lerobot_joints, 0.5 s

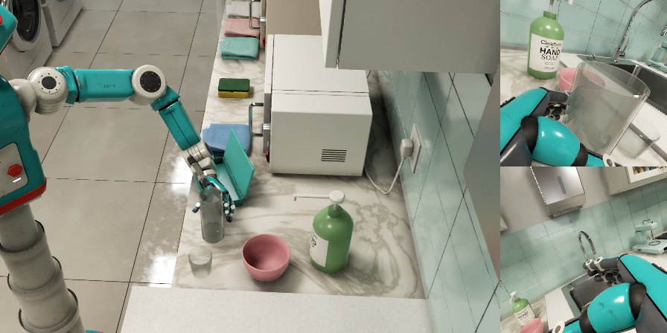R joints 40 21 17 127 -108 84 -112, 337 -115 363, 15 97 -19, 98 -12 17, 63, tips 10 -8 81, 14 69 82, 3 70 83, -8 70 80, -19 69 68. L joints 54 77 -99 73 -125 -37 -75, 363 325 80, 50 -79 -35, -84 -54 0, 63, tips 10 8 81, 14 -69 82, 3 -70 83, -8 -70 80, -19 -69 68. Torso joints 464. Camera 1079 -205 1004, -56 50 -66, 67 74 0
{"right_j1.pos": 40.3, "right_j2.pos": 21.3, "right_j3.pos": 16.9, "right_j4.pos": 127.5, "right_j5.pos": -108.2, "right_j6.pos": 84.3, "right_j7.pos": -112.4, "right_grip.pos": 100, "right_thumb_x.pos": 9.8, "right_thumb_y.pos": -7.6, "right_thumb_z.pos": 81.3, "right_index_x.pos": 13.9, "right_index_y.pos": 69.4, "right_index_z.pos": 82.1, "right_middle_x.pos": 2.6, "right_middle_y.pos": 69.8, "right_middle_z.pos": 82.7, "right_ring_x.pos": -8.3, "right_ring_y.pos": 70.1, "right_ring_z.pos": 80.3, "right_little_x.pos": -18.6, "right_little_y.pos": 68.6, "right_little_z.pos": 67.6, "left_j1.pos": 53.6, "left_j2.pos": 76.8, "left_j3.pos": -99.2, "left_j4.pos": 73.1, "left_j5.pos": -124.8, "left_j6.pos": -37.3, "left_j7.pos": -75.1, "left_grip.pos": 100, "left_thumb_x.pos": 9.9, "left_thumb_y.pos": 7.6, "left_thumb_z.pos": 81.3, "left_index_x.pos": 13.9, "left_index_y.pos": -69.5, "left_index_z.pos": 82.1, "left_middle_x.pos": 2.6, "left_middle_y.pos": -69.8, "left_middle_z.pos": 82.7, "left_ring_x.pos": -8.3, "left_ring_y.pos": -70.2, "left_ring_z.pos": 80.2, "left_little_x.pos": -18.6, "left_little_y.pos": -68.7, "left_little_z.pos": 67.6, "t1.pos": 463.6}

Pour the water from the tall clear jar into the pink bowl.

{"right_j1.pos": 40.3, "right_j2.pos": 21.2, "right_j3.pos": 16.9, "right_j4.pos": 127.4, "right_j5.pos": -108.2, "right_j6.pos": 84.3, "right_j7.pos": -112.4, "right_grip.pos": 100, "right_thumb_x.pos": 9.8, "right_thumb_y.pos": -7.6, "right_thumb_z.pos": 81.3, "right_index_x.pos": 13.9, "right_index_y.pos": 69.4, "right_index_z.pos": 82.1, "right_middle_x.pos": 2.6, "right_middle_y.pos": 69.8, "right_middle_z.pos": 82.7, "right_ring_x.pos": -8.3, "right_ring_y.pos": 70.0, "right_ring_z.pos": 80.3, "right_little_x.pos": -18.6, "right_little_y.pos": 68.6, "right_little_z.pos": 67.6, "left_j1.pos": 53.6, "left_j2.pos": 76.7, "left_j3.pos": -99.1, "left_j4.pos": 73.1, "left_j5.pos": -124.8, "left_j6.pos": -37.1, "left_j7.pos": -75.2, "left_grip.pos": 80, "left_thumb_x.pos": 10.0, "left_thumb_y.pos": -0.9, "left_thumb_z.pos": 81.7, "left_index_x.pos": 13.9, "left_index_y.pos": -61.0, "left_index_z.pos": 83.0, "left_middle_x.pos": 2.6, "left_middle_y.pos": -61.0, "left_middle_z.pos": 82.7, "left_ring_x.pos": -8.2, "left_ring_y.pos": -61.3, "left_ring_z.pos": 80.2, "left_little_x.pos": -18.6, "left_little_y.pos": -64.7, "left_little_z.pos": 69.6, "t1.pos": 463.6}
